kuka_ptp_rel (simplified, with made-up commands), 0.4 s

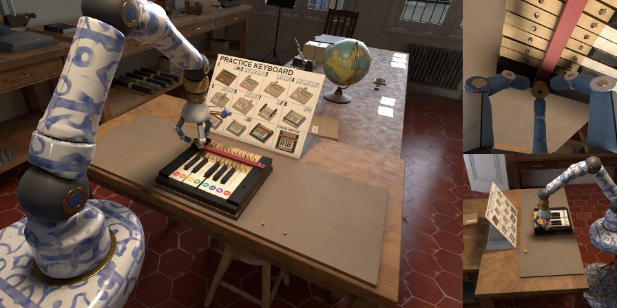R joints -1 29 0 99 0 52 -170, 532 10 72, 0 1 -100, -99 17 0, 33, tips 0 -24 132, 21 12 132, -21 12 133. Torso joints 494. Base. Camera -170 -461 585, 75 37 -55, 47 -88 5

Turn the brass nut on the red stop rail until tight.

PTP_REL {A1 1.76, A2 0.08, A3 2.28, A4 -0.01, A5 -1.37, A6 -0.06, A7 2.14}
GRIP(14.6)
SET_thumb({thumb_x 0.0, thumb_y 3.3, thumb_z -1.5})
SET_index({index_x -7.7, index_y -4.5, index_z -2.0})
SET_middle({middle_x 8.6, middle_y -5.1, middle_z -1.9})
